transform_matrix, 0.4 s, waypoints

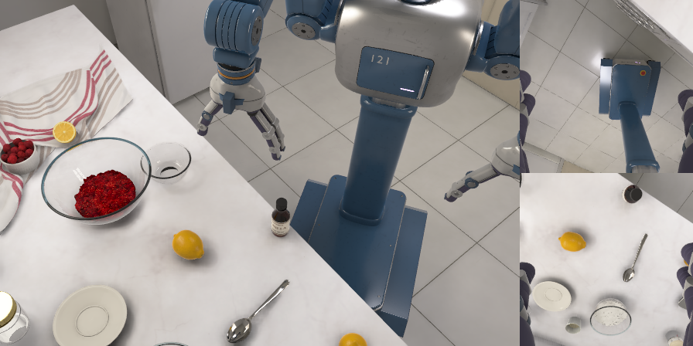R 546 -225 1242, 0 0 -100, 0 100 0, 126, tips 0 -75 146, 12 74 147, -12 74 147. L 546 225 1240, 0 0 -100, 0 -100 0, 126, tips 0 75 145, 12 -74 147, -12 -74 147. Camera 1126 28 1887, -61 -23 -76, -34 94 0
right matrix: -1.000 0.000 -0.003 0.546 0.000 1.000 0.000 -0.225 0.003 0.000 -1.000 1.242; gripper: 0.126; thumb: 0.000 -0.075 0.146; index: 0.012 0.074 0.147; middle: -0.012 0.074 0.147
left matrix: 1.000 0.000 -0.003 0.546 0.000 -1.000 0.000 0.225 -0.003 0.000 -1.000 1.240; gripper: 0.126; thumb: 0.000 0.075 0.145; index: 0.012 -0.074 0.147; middle: -0.012 -0.074 0.147

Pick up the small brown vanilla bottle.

right matrix: -0.959 0.057 0.279 0.597 0.017 0.990 -0.141 -0.238 -0.284 -0.130 -0.950 1.106
left matrix: 1.000 0.000 -0.001 0.547 0.000 -1.000 0.000 0.225 -0.001 0.000 -1.000 1.241
